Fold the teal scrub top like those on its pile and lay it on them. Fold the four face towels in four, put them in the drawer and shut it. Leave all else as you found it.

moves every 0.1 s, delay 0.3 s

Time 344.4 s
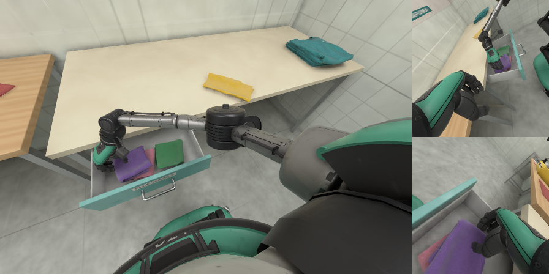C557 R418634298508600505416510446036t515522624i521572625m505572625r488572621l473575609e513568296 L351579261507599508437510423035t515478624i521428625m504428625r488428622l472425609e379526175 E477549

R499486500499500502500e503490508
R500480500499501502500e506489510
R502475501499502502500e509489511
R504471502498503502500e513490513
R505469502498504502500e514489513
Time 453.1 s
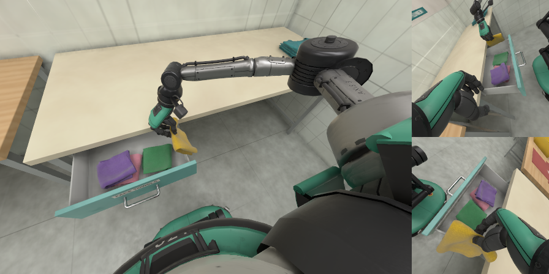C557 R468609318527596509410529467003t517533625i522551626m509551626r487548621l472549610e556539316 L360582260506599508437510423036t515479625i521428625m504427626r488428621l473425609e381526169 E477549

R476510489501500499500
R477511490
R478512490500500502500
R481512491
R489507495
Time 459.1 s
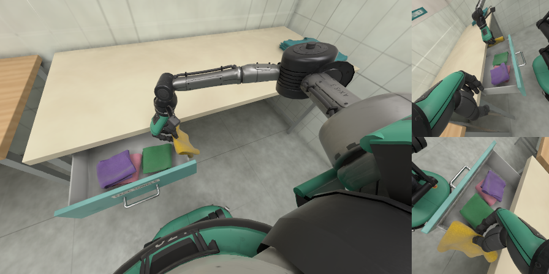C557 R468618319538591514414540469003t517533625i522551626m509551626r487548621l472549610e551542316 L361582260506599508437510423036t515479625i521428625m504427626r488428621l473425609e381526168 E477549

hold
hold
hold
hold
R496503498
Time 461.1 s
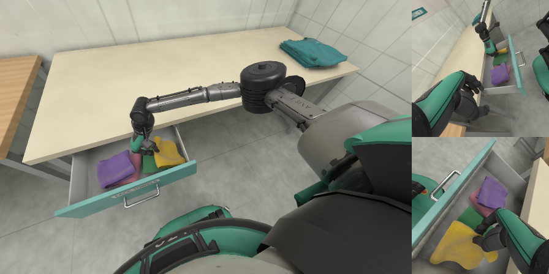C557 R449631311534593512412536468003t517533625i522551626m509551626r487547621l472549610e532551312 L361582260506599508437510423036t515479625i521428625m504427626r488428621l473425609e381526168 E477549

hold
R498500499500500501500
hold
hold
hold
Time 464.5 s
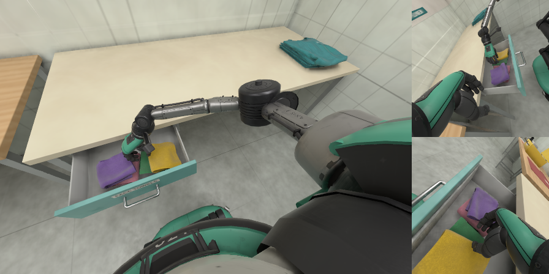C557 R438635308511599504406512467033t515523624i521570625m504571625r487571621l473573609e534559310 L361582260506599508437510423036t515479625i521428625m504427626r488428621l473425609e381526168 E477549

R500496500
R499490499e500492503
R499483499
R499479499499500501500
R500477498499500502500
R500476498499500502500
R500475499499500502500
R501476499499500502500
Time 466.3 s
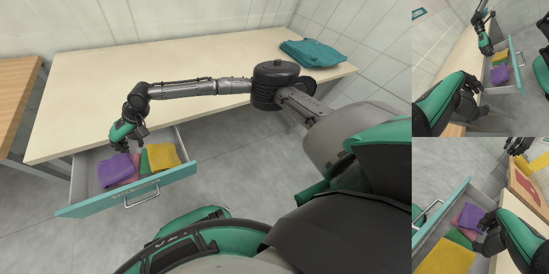C557 R438613306505600502406505466032t515523624i521570625m504571625r487571621l473573609e541549314 L360582260506599508437510423036t515479625i521428625m504427626r488428621l473425609e381526168 E477549

R526496491498503503500t500504500i500495500m500495500r500495500l500495500
R527496490498503503500t500504500i500495500m500495500r500495500l500495500
R527496487498504504500t500504500i500495500m500495500r500495500l500495500
R527497485498505504500t500504500i500495500m500495500r500495500l500495500
R526499483498505505500t500504500m500496500r500496500e533498493
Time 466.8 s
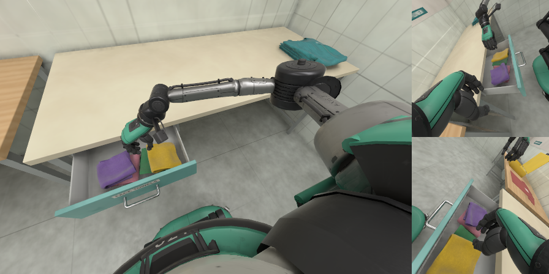C557 R453610302498600500404498472017t515530624i521562625m504562625r487562621l472564609e558549314 L360582260506599508437510423036t515479625i521428625m504427626r488428621l473425609e381526168 E477549

R523500482499505505500t500504500
R514499488499503503500t500501500i500498500
Rt501508497i500495498m500497499
Rt500502500i500499500m500499500
R499501500t500506498i500497499m500498499
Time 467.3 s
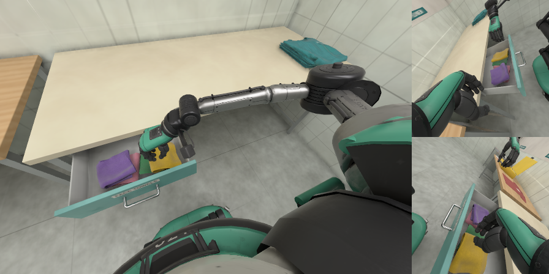C557 R464609294490599499403490480007t515535624i521557625m504557625r487557621l472559609e574548310 L361581260506599508437510423036t515479625i521428625m504427626r488428621l473425609e381526168 E477549

R502501498500501500500t501510497i500495498m501498499
R511502488500503503500t499498501i500502500m500501500
R521502477499506506500m500502501
R525503470498508508500i500503501
R523505470499509509500
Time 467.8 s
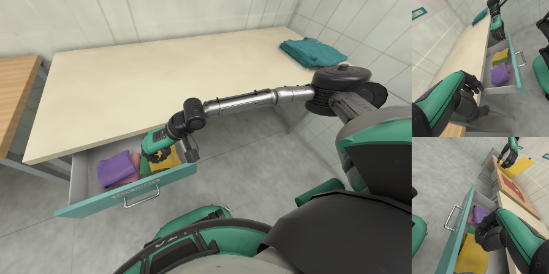C557 R465609292489599498402489481000t516543622i521553624m504554624r487557621l472559609e577549309 L361582260506599508437510423036t515479625i521428625m504427626r488428621l473425609e381526168 E477549

R519507474499508509500
R516508480499507509500
R512513486500506510500
R508519490500506510500
R506526493500505510500
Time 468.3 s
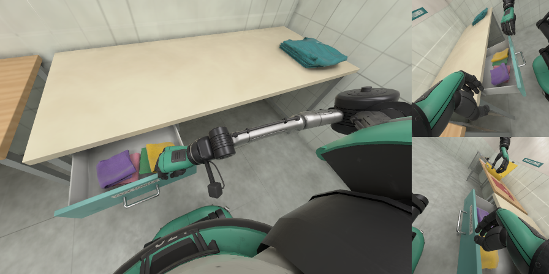C557 R476612278474597499404474496004t515538624i521557625m504556625r487557621l472559609e594556296 L360581260506599508437510423036t515479625i521428625m504427626r488428621l473425609e381526168 E477549

R505531495500504510500
R503531496501503509500
R502529498501503507500
R501526499501502506500
R501525500500502505500
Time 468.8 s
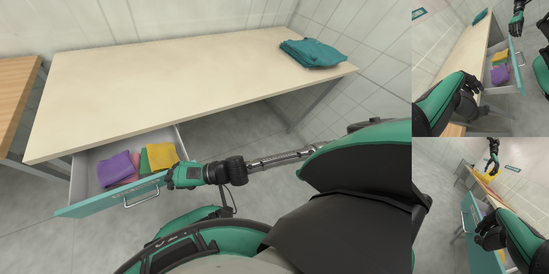C557 R480626274455589502411455505004t515538624i521557625m504556625r487557621l472559609e602566281 L361581260506599508437510423036t515479625i521428625m504427626r488428621l473425609e381526168 E477549

R500523500500502503500
R500521500501502502500
R500512500
R501504499
R500500500
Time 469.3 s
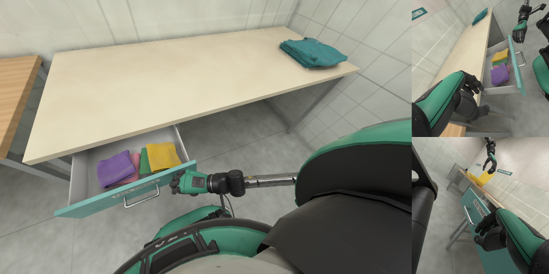C557 R480638273449586504414449508004t515538624i521557625m504556625r487557621l472559609e601577266 L361581260506599508437510423036t515479625i521428625m504427626r488428621l473425609e381526168 E477549

hold
R499499501500500501500
R498499504500502502500
R497500509500504502500
R496501512500504502500
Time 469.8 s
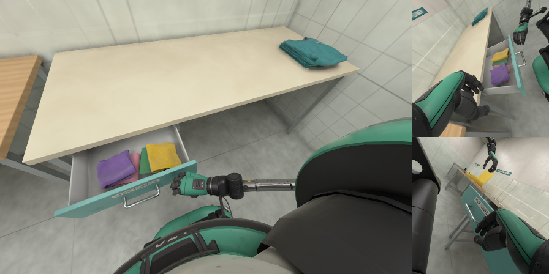C557 R480640273448585505415448508004t515538624i521557625m504556625r487557621l472559609e601578265 L361582260506599508437510423036t515479625i521428625m504427626r488428621l473425609e381526168 E477549

R495500513500505502500
R494500514501505503500
R493500517501506503500
R493500518501506503500
R493501519501506503500l497501501
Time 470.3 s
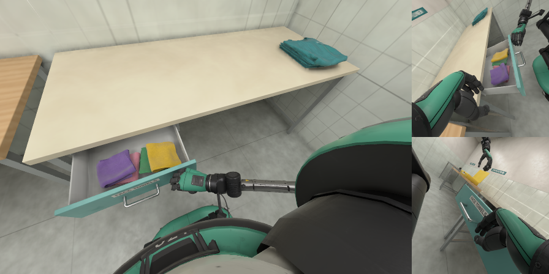C557 R477640279445583509418444514004t515538624i521557625m504556625r487557621l474559609e599582259 L360581260506599508437510423036t515479625i521428625m504427626r488428621l473425609e381526168 E477549

R492500519500507504500l496501501
R492500520500507504500
R492500520501507504500l496501500
R492501521502507503500l496501500
R491501521501508503500l495502500
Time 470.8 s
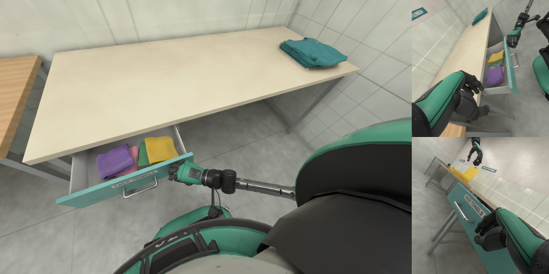C557 R473640288441579517424439522004t515538624i521557625m504556625r487557621l474558609e594589252 L361581260506599508437510423036t515479625i521428625m504427626r488428621l473425609e381526168 E477549

R491500521501508504500
R491500521502507504500l495502501
R491500521502507504500
R491500521502508504500
R491500521502508504500e473511483
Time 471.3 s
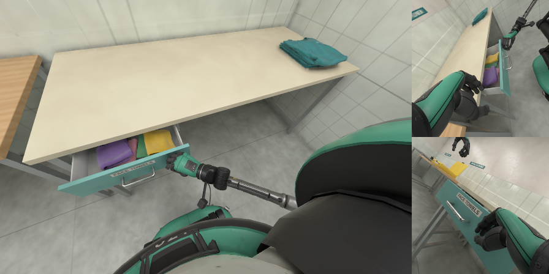C557 R469640300439574527432433530004t515538624i521557625m504556625r487557621l473558609e585596244 L361581260506599508437510423036t515479625i521428625m504427626r488428621l473425609e381526168 E477549

R491500520502507503500e472509485
R490500520502507503500l496503500e472508488
R491500520502507504500
R491500520502507504500
R491500519502507503500
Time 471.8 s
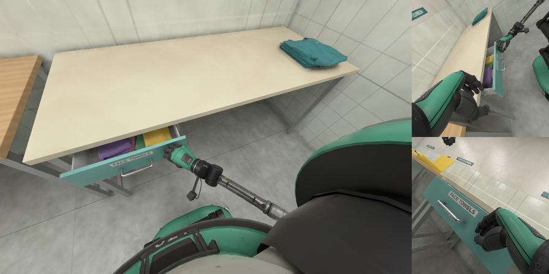C557 R464641311438569539441427536004t515538624i521557625m504556625r487556621l472558609e570601236 L360582260506599508437510423036t515479625i521428625m504427626r488428621l473425609e381526169 E477549

R492500518502506502500l498501501
R493499517502506502500
R493499516502506502500r500502501l499500500
R493500514502505502500
R493500513502505502500l500499500e481501502
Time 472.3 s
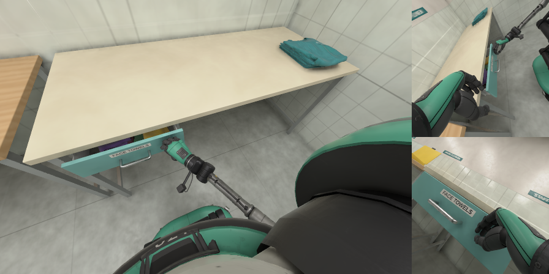C557 R460641321440563549451423540004t515538624i521557625m504556625r488556621l470559609e555604233 L360582260506599508437510423036t515479625i521428625m504427626r488428621l473425609e381526169 E477549

R494500513502505502500r500503501l502500500
R495500511501504502500r499504502l503500500
R497500507501502501500r499505502
hold
hold
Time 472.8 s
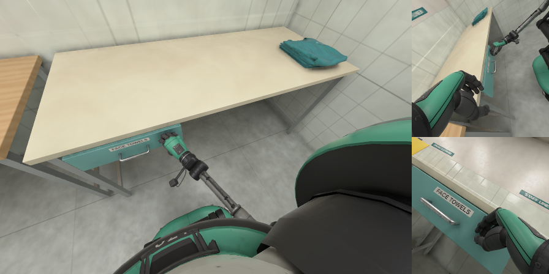C557 R456641329443559557459419542004t515538624i521557625m504556625r488555621l471559609e544604232 L361582260506599508437510423036t515479625i521428625m504427626r488428621l473425609e381526168 E477549

Rr499505501
hold
R499499502r499505502
R499499504r499505502e503501508
R498500506e504501510
R497500506r499505502e502501510
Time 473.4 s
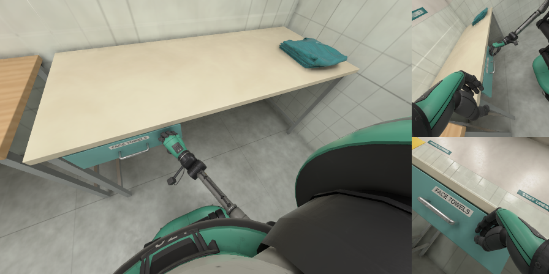C557 R456641330443558558459419541004t515538624i521557625m504556625r488556621l473559609e543604233 L360582260506599508437510423036t515479625i521428625m504427626r488428621l473425609e381526169 E477549

R497500506e501501508
R498500505e501501507
Rr500506502
R499501503
hold
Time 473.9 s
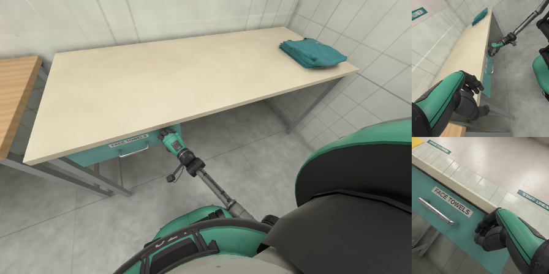C557 R455640333443558558459418541004t515538624i521557625m504556625r487555621l473559609e544604237 L360582260506599508437510423036t515479625i521428625m504427626r488428621l473425609e381526169 E477549

Rr499508503
R500501500t500497500i500503500m500503500r499512503l500503500 Lt500502500i500498500m500498500r500497500l500497500
R504501493t500491500i500508500m500509500r499519502l500507500 Lt500508500i500492500m500492500r500491500l500492500
R508499484499499500500t500486500i500513500m500513500r499525501l500508500e515499490 Lt500513500i500487500m500487500r500487500l500487500
R510498479499499499500t500483500i500516500m500516500r500526499l500514500e518498485 Lt500516500i500484500m500484500r500484500l500485498
R512497477499500499500t500482500i500517500m500517500r500514499l499516500e516497482 Lt500514500i500486500m500486500r500486500l500488497
R513496480499500499500t500482500i500517500m500516500r500508499l499520500e515497482
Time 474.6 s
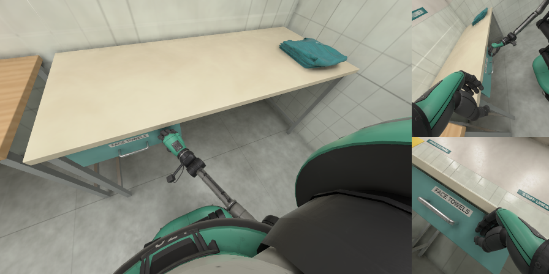C557 R456640331443558558459419541015t515532624i521562625m504562625r487568623l473564609e547604234 L361582260506599508437510423046t515484625i521422625m504422626r488421621l473419610e381526168 E477549

R514496483t500482500i500517500m500517500r500508500l501515499
R517495485498499499500t501487500i500513500m500513500r500508500l501512497
R521492487498499499500m500508500
R525489490498499498500
R528488493498499498500t500499500
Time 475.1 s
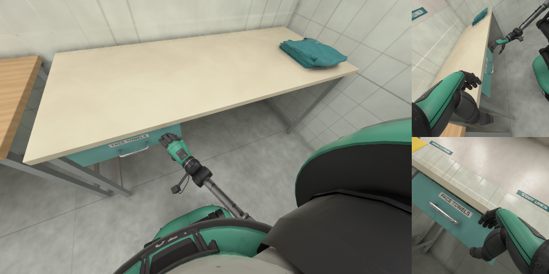C557 R463639320444560557457420543071t514504624i521590626m504589625r487591622l472590609e556602225 L361582260506599508437510423079t515500625i521406626m504406626r488405621l472404607e381526168 E477549

R529487495498498498500
R530487497498498498500
R529487500498499498500
R528487501498500498500
R527488501499500498500
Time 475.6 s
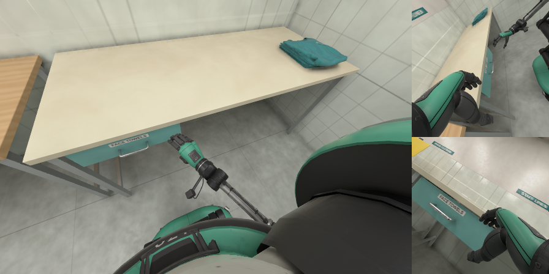C557 R477632315445565553453424545080t515499624i521594626m504594625r487595621l473595607e574597223 L360582260506599508437510423079t515500625i521406626m504406626r488405621l472404607e381526169 E477549

R526489502499499498500
R525489503498499498500
R525489504
R525489504498500498500
R525489504498500498500
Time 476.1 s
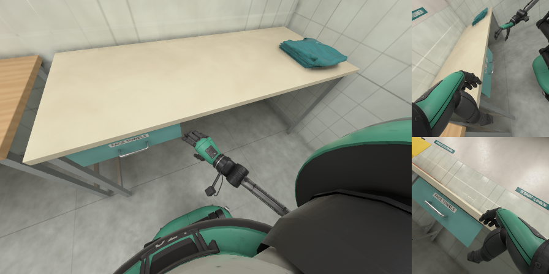C557 R493625316447569549449427547080t515499624i521594626m504594625r487595621l473595607e590589225 L360582260506599508437510423079t515500625i521406626m504406626r488405621l472404607e381526168 E477549

R524489505499500498500
R523490506499500498500
R521490507499500498500
R519491508498500499500
R512495505
